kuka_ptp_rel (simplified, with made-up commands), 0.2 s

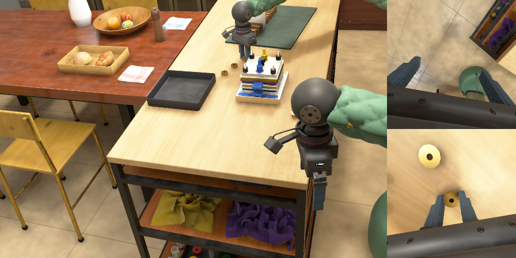R joints 104 68 -106 103 -85 86 -1, 744 -478 17, 0 0 -100, 57 -82 0, 27. L joints 142 69 -127 98 108 -100 25, 692 559 262, 0 0 -100, 0 -100 0, 110. Torso joints 462. Base. Camera 859 1207 927, 8 -80 -60, -99 0 -13

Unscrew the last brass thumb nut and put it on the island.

R: PTP_REL {A1 0.01, A2 0.02, A3 -0.01, A4 0.02, A5 -0.04, A6 0.05, A7 0.00}
R: GRIP(41.9)
